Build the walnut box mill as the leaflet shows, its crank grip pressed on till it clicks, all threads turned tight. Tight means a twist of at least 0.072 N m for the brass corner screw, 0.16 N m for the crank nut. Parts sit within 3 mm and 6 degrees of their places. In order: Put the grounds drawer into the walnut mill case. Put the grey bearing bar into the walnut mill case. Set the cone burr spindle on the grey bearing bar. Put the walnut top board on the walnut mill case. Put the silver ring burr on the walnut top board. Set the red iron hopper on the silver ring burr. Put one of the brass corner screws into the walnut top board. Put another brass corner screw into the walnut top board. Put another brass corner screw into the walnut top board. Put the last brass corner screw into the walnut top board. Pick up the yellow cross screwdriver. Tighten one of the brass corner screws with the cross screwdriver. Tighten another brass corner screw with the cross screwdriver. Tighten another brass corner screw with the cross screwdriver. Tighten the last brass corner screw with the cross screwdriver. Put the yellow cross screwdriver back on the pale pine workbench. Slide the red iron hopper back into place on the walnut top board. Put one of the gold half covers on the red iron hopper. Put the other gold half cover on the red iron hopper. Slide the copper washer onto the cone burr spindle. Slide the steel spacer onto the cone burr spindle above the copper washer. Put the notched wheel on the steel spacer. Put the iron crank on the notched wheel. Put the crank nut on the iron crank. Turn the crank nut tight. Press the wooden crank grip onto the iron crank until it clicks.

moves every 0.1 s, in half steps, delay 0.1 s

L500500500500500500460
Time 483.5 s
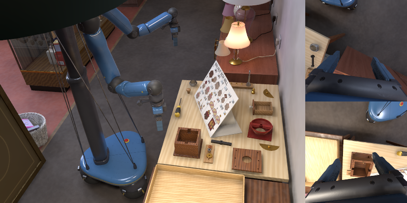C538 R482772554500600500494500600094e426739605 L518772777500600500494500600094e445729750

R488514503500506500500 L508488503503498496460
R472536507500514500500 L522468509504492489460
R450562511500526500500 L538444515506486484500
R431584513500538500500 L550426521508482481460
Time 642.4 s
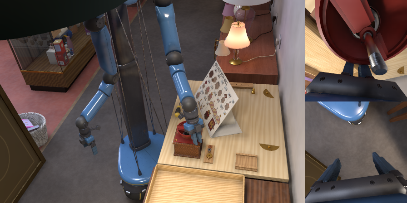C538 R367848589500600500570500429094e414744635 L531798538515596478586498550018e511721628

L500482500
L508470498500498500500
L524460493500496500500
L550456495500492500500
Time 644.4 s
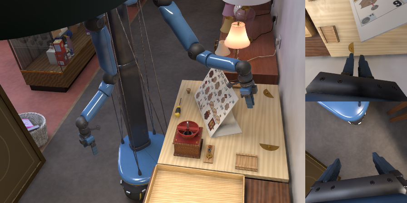C538 R367848589500600500570500429094e414744635 L610768573521597487549501587018e545718641

L570488584500482500500
L566490586500482500500
L560494587502482502500
L555494591502482502500
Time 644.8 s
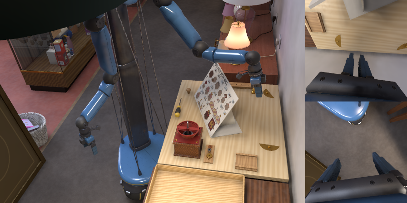C538 R367848589500600500570500429094e414744635 L625765591522597489536502593018e552718648

L551494595500482500500
L547498599500482502500
L543502600502482502500
L537502602502482502500
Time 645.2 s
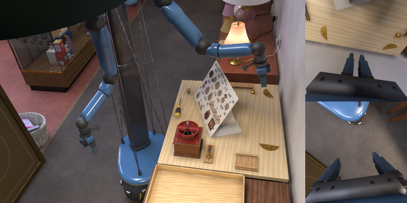C538 R367848589500600500570500429094e414744635 L637764612522597493523502597018e556720658

L531504604500482502500
L527506604500482502500
L521512605500482502500
L514514607500482502500
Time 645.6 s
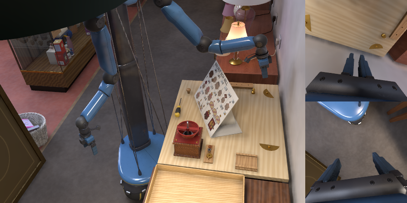C538 R367848589500600500570500429094e414744635 L643765635521598496509503600018e558722668

L506518606502482504500
L498520606502482504500
L493524604500482504500
L485530601500484504500
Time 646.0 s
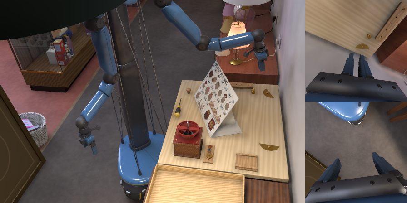C538 R367848589500600500570500429094e414744635 L644769659518598498496503600018e556726677

L477536599502484504500
L469542595502484506500
L461548588500484506500
L452554582500484506500
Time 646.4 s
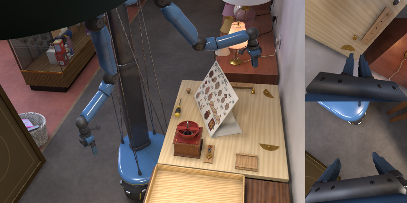C538 R367848589500600500570500429094e414744635 L639777681515599500483502599018e550730686

L442560571500486508500
L437564559500488508500
L430568544500490508500
L424572532500492508500
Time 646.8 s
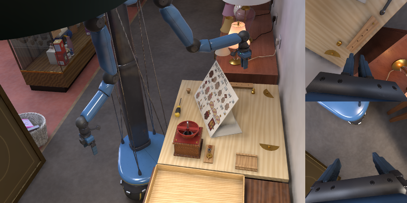C538 R367848589500600500570500429094e414744635 L625791695509600501473502596018e539736690

L423572522500494508500
L423570512500496508500
L428564504500496508500
L442554499500498506500
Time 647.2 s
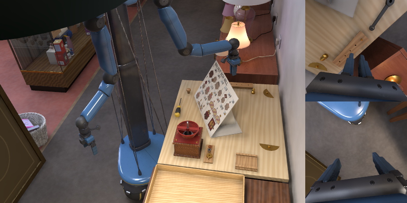C538 R367848589500600500570500429094e414744635 L608806699503600500469501595018e527741690

L464540498500500504500
L482524499
L496510500
hold
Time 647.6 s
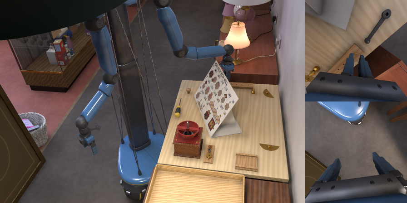C538 R367848589500600500570500429094e414744635 L601813699500600500468500595018e523741690

hold
hold
L500518500
L500534500
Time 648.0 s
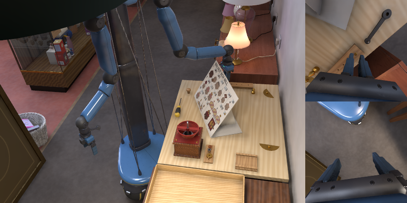C538 R367848589500600500570500429094e414744635 L602815699500600500468500595018e524741690

L500536498
L502526500
L500514500
hold
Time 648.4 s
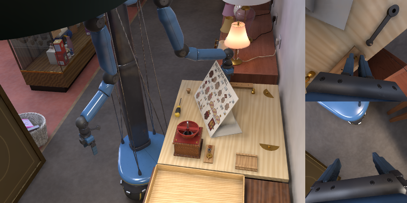C538 R367848589500600500570500429094e414744635 L602821699500600500468500595018e525741690

hold
L500500500500500500482
L500502500
hold
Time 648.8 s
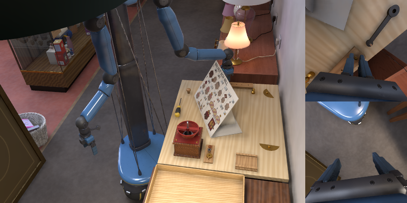C538 R367848589500600500570500429094e414744635 L602821699500600500469500595018e525741690

hold
hold
hold
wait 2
L500488500
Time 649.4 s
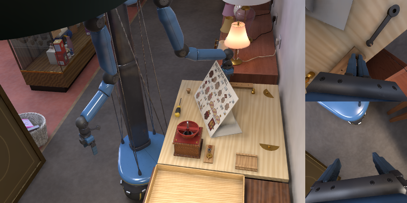C538 R367848589500600500570500429094e414744635 L602821699500600500469500595008e525741690

L502476500
L506476500
L512480503
L516482503500500498500
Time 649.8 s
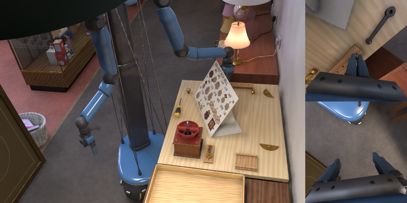C538 R367848589500600500570500429094e414744635 L603816699500600500469500595008e525741690

L520482501
L522482501
L522482501500500498500
L530476500
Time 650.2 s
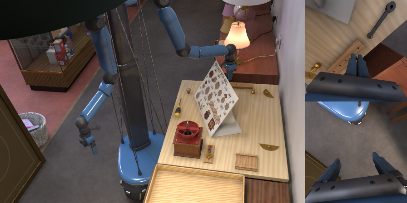C538 R367848589500600500570500429094e414744635 L608811700502600500468500595008e528740691

L540464498500500496500
L556446495500500494500
L569434490500500494500
L575426480500498494500
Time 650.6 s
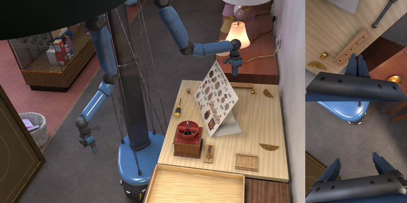C538 R367848589500600500570500429094e414744635 L620800698506600500468501595008e537737691

L572424472500498494500
L566424465500498492500
L560424457498500492500
L555426447498500494500
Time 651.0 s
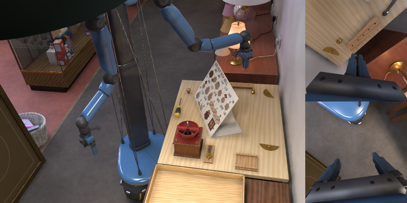C538 R367848589500600500570500429094e414744635 L634783691511599500468503595008e548731689

L551428441498498494500
L545430434496498494500
L540432428496498494500
L532436420496498494500
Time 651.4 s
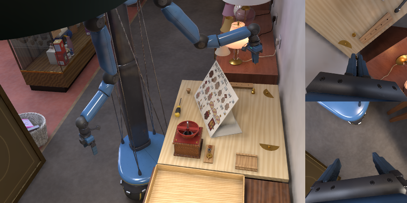C538 R367848589500600500570500429094e414744635 L645767676516599499466506594008e557725683

L526438415496498494500
L519442413496498496500
L511446410494498496500
L505448406494498496500
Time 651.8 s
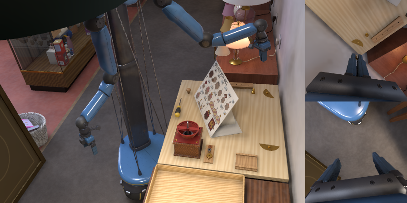C538 R367848589500600500570500429094e414744635 L649754657519598496465510593008e563719675

L501450404494498498500
L495456404494498498500
L487458403494498498500
L481462401494498498500
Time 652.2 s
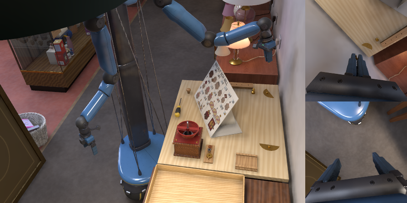C538 R367848589500600500570500429094e414744635 L648743635522597493464515592008e565714665

L475464401494498500500
L469468402494498500500
L465472402494498500500
L459476404494498502500
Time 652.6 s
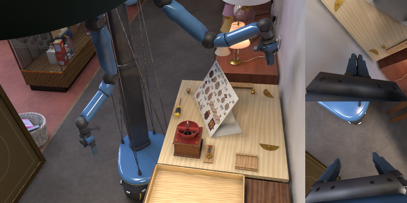C538 R367848589500600500570500429094e414744635 L642736613522597489462519591008e564711654

L455478406494498502500
L449482407494498502500
L445484409494500502500
L438488413494500504500
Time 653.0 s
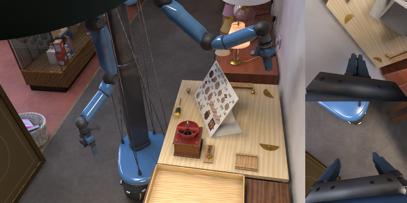C538 R367848589500600500570500429094e414744635 L630731592521597485461522589008e560708644

L434492414494498504500
L430496418494498504500
L428500422496498504500
L422506426496498506500
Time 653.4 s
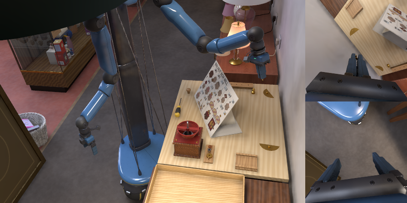C538 R367848589500600500570500429094e414744635 L615730574519597482459525588008e553708636

L420510428496498506500
L415514433498498506500
L413518439498498506500
L411524445498498506500
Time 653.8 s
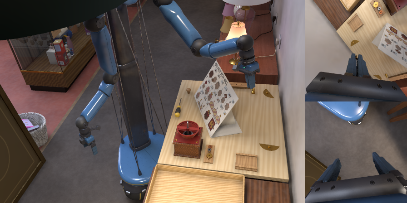C538 R367848589500600500570500429094e414744635 L597733559515597480456524586008e544709629

L408530451500498506500
L408536459502498506500
L408544467502498508500
L409552475504498508500
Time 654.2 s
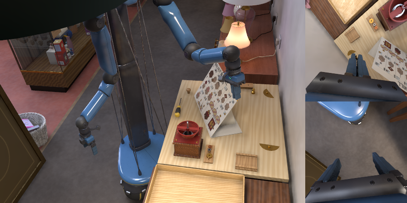C538 R367848589500600500570500429094e414744635 L576741549511598481454522586008e535712626

L411556483504498506500
L414564494504498506500
L418570504506500506500
L425576516508500506500
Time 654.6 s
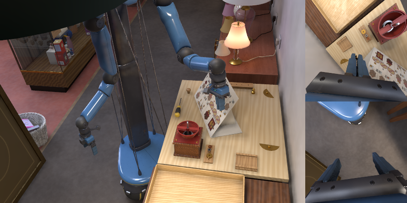C538 R367848589500600500570500429094e414744635 L557755548506599485452516586008e525718628

L433582527510498507500
L442584535510498505500
L450584541510500505500
L460578546510500505500
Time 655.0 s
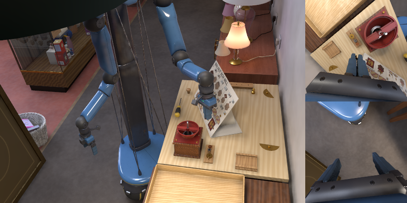C538 R367848589500600500570500429094e414744635 L544773555503600492450508586008e518725635

L470568546508500502500
L480552537506500502500
L489534525506500502500
L493524520
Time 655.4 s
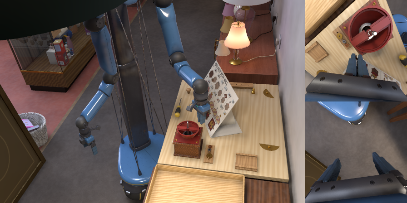C538 R367848589500600500570500429094e414744635 L539784563501600498450502587008e516730641

L493524518502500500500
L493526518504500500500
L493530520
L495532512
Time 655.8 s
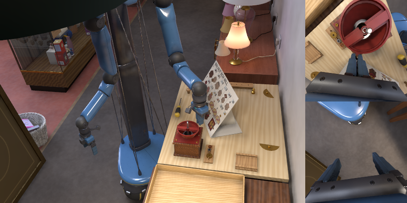C538 R367848589500600500570500429094e414744635 L537790567501600500450500587008e515732644

L500528504
L502518500
hold
hold
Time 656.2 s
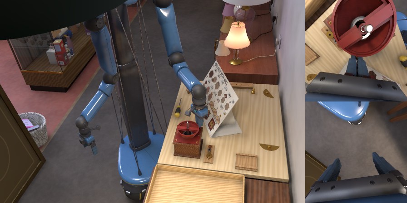C538 R367848589500600500570500429094e414744635 L537794567501600500450500587008e514732644

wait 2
L498500500502500502500
L498502500504500502500
L498508500
L498512500
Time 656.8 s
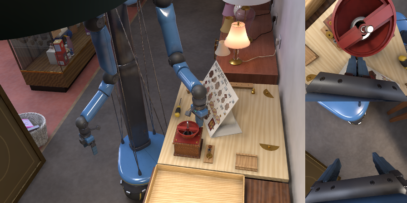C538 R367848589500600500570500429094e414744635 L537794567500600502450498587008e515731643

L500512500
L500512500
L500512500
L500512500
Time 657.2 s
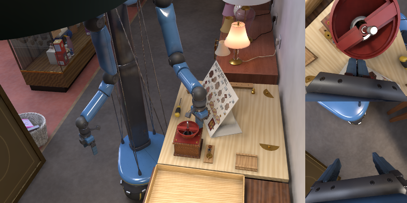C538 R367848589500600500570500429094e414744635 L537797567500600502450498587008e515731642

L500512500
L500512500
L500510500
L500506502
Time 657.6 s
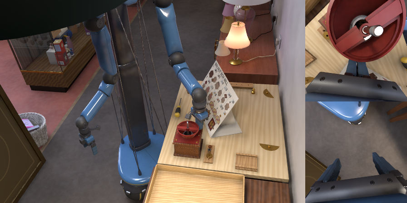C538 R367848589500600500570500429094e414744635 L537799567500600502450498587008e515731642

hold
hold
L500502500500500500510
hold
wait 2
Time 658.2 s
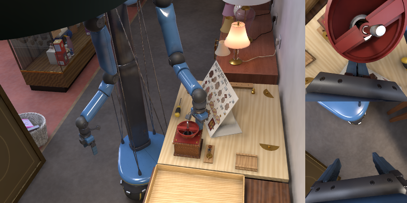C538 R367848589500600500570500429094e414744635 L537800567500600502450498587010e515731642

hold
hold
L500496500500500500496
L500484500
L498474508500498500500
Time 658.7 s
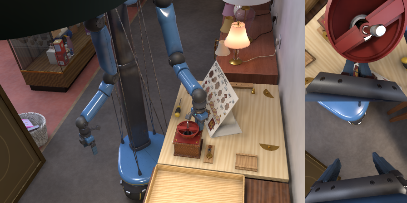C538 R367848589500600500570500429094e414744635 L537799567500600502450498587018e515731642

L495470524498494498500
L490474546496490496500
L482486575494482494500
L477498595496476492500
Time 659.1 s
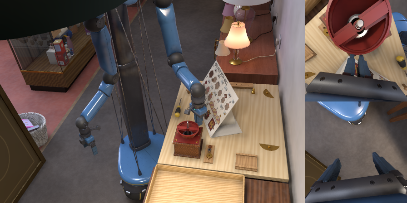C538 R367848589500600500570500429094e414744635 L535793574502600500445501584014e511737654

L475506601498474492500
L475508601500474492500
L477512601502472494500
L477516601506472494500
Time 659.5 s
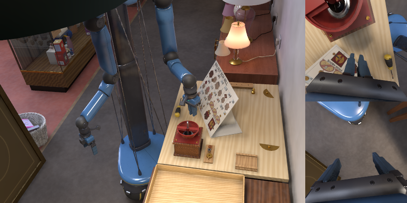C538 R367848589500600500570500429094e414744635 L530793596508600499430506571014e504743677

L475518601508472494500
L475518603512470495500
L477520603516470495500
L475524603518470495500
